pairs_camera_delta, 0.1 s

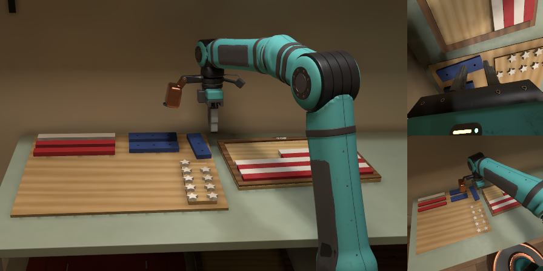R 28 -30 1740, 2 96 29, 17 29 -94, 37. Camera 823, 5 -90 -43

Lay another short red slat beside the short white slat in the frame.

position x=-69 y=+0 z=-6 rotation rx=+1.5 ry=+0.4 rz=+0.4
